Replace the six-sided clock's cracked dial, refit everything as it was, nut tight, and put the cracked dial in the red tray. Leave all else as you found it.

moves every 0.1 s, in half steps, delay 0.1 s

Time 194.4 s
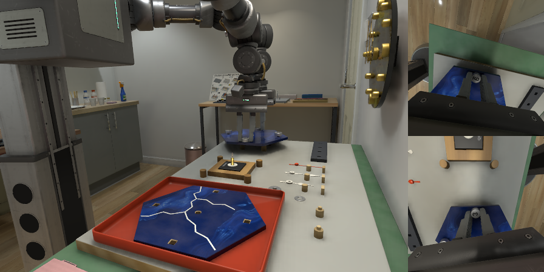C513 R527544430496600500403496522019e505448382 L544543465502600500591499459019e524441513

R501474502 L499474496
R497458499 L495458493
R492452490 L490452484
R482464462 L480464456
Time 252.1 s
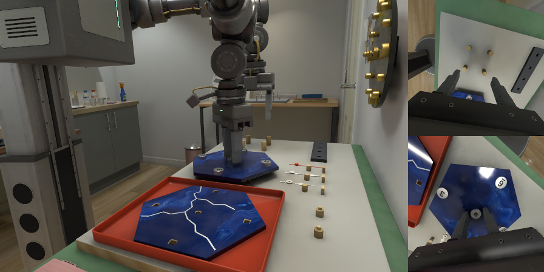C513 R514546394500600500465500594030e500451342 L536530440500600500590500457070e525433493

R500502500500426500500
R500500500500386500500e506478511
R499500498498372501500
R498500501498370501500
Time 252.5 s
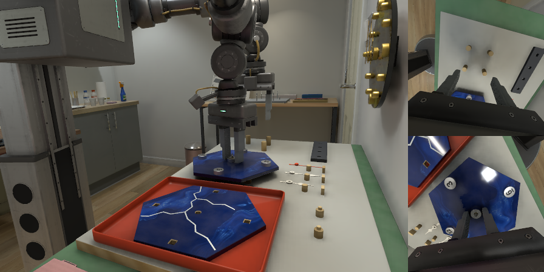C513 R514546394500600500429500571030e501449342 L536530440500600500590500457070e525433493

R498500501500370500500e507470513
R498500501500368500500
R500498500500368500500
R500498500500368500500
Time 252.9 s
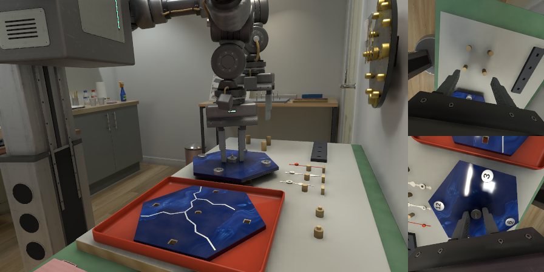C513 R514546394500600500401500489030e502443345 L535530440500600500590500457070e525434494

R500500500498370501500e507472519
R500500500498370501500
R500500500500370500500e502488506
R499500498500370500500
